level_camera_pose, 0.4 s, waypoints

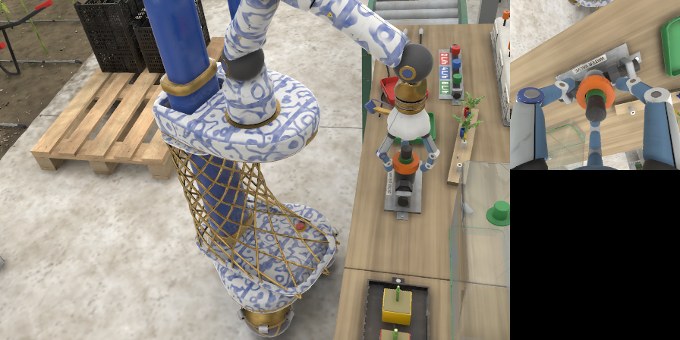R 221 799 826, 0 100 0, 94 0 35, 69, tips 0 -42 147, 37 22 147, -37 21 146. Base. Camera 886, -10 68 72, 99 15 0
R555700457500600500594500535069t500500500i500500500m500500500 B500500500

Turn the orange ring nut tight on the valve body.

R555700457500600500533500594069t500501500i501500500
